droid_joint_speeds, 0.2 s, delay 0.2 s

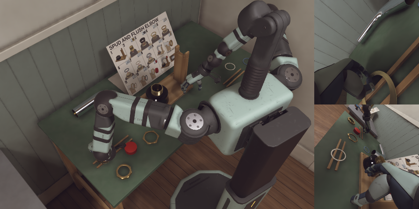R joints 115 27 33 118 4 4 -81, 417 -58 876, -1 0 -100, 34 94 0, 68, tips 13 -1 104, 20 79 106, 5 79 105, -8 34 55. L joints 105 42 -32 104 -51 37 -44, 380 486 785, 12 3 -99, -96 -25 -13, 0, tips 15 -29 90, 15 -46 92, 6 -37 60, -8 -34 53. Torso joints 754. Base. Camera -351 591 2013, 54 -31 -79, -50 -86 0

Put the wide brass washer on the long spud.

[0.00, 0.00, 0.00, 0.00, 0.00, 0.00, 0.00, 0.16, 0.000, 0.000, 0.000, 0.000, 0.000, 0.000, 0.000, 0.000, 0.000, 0.000, 0.000, 0.000, 0.06, -0.01, -0.06, 0.04, -0.02, -0.02, -0.01, 1.00, 0.000, 0.000, 0.000, 0.000, 0.000, 0.000, 0.000, 0.000, -0.008, 0.000, 0.000, -0.005, 0.000, 0.000, 0.000, 0.00]
